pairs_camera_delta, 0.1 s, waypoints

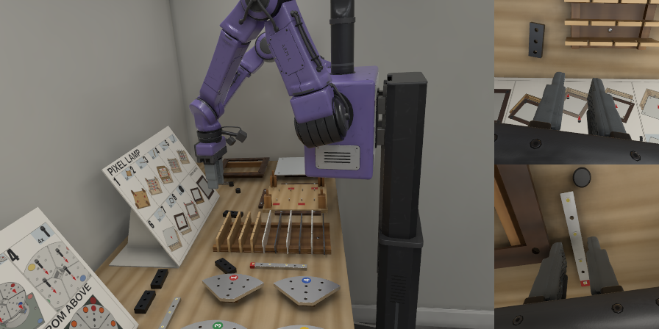R -128 36 1414, 8 94 33, -14 34 -93, 26. L -89 49 1053, 9 94 33, -33 34 -88, 28. Base. Camera 531, -8 -94 -33

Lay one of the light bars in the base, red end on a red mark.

R: position x=+1 y=+8 z=+3 rotation rx=-0.3 ry=+0.7 rz=+0.6 grip=-6 | L: position x=+0 y=+0 z=-1 rotation rx=+0.0 ry=+0.0 rz=+0.1 | base forward=+0 left=+0 turn_left=+0.0
